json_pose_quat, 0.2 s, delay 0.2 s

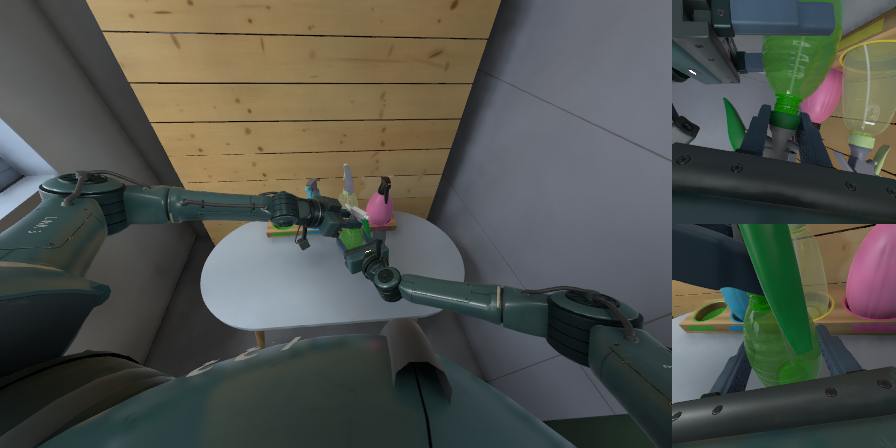R 539 88 61, 77 57 -29, 60 -80 0, 69. L 540 84 143, 55 -67 -50, 77 64 -1, 31. Base. Camera 107 21 580, 67 18 -72, 26 -97 0
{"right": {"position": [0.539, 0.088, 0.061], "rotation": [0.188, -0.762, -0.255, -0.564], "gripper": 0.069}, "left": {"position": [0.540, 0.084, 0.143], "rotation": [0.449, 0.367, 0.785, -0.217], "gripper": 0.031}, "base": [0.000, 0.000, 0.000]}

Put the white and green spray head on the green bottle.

{"right": {"position": [0.540, 0.089, 0.061], "rotation": [0.188, -0.764, -0.255, -0.563], "gripper": 0.064}, "left": {"position": [0.539, 0.087, 0.139], "rotation": [0.446, 0.367, 0.787, -0.218], "gripper": 0.001}}
